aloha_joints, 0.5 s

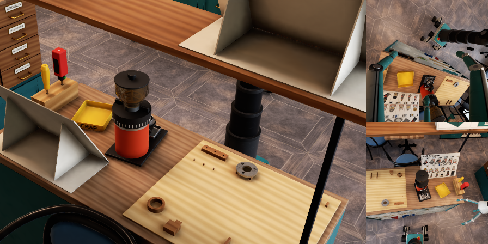R joints 57 92 -35 103 -64 107 106, 347 -400 1179, -4 33 -94, -5 94 33, 175, tips 0 -96 200, 83 48 200, -83 48 200. Torso joints 403. Base. Camera 1673 917 1991, -65 -49 -58, -64 77 6
[0.994, 1.599, -0.613, 1.791, -1.123, 1.868, 1.842, 1.00, 0.000, -0.096, 0.200, 0.083, 0.048, 0.200, -0.083, 0.048, 0.200, 0.403, 0.000, 0.000, 0.000]

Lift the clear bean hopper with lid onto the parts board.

[1.208, 1.303, -0.713, 1.901, -1.237, 1.980, 1.961, 1.00, 0.000, -0.096, 0.200, 0.083, 0.048, 0.200, -0.083, 0.048, 0.200, 0.403, 0.000, 0.000, 0.000]
